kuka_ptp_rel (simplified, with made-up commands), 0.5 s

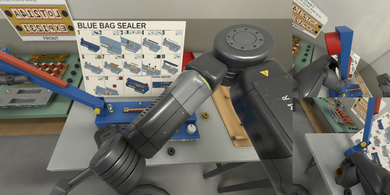R joints 112 0 -103 130 -126 82 -72, 306 99 17, 0 0 -100, 88 48 0, 19, tips 15 23 125, 15 71 126, 6 44 74, -10 40 66, -21 39 59. L joints 97 97 -83 117 164 -36 11, 432 269 242, -3 -99 -17, -100 3 0, 16, tips 15 -25 124, 15 -66 126, 6 -45 62, -10 -43 55, -22 -41 51. Torso joints 172. Base. Head -4 40. Camera 166 -3 447, 64 -6 -77, -7 -100 2

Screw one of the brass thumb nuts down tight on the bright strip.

R: PTP_REL {A1 -0.02, A2 -0.08, A3 0.03, A4 -0.09, A5 0.18, A6 0.15, A7 0.18}
R: GRIP(8.0)
R: SET_thumb({thumb_x 0.2, thumb_y 7.6, thumb_z 0.5})
R: SET_index({index_x 1.4, index_y -9.6, index_z 0.2})
L: GRIP(1.1)
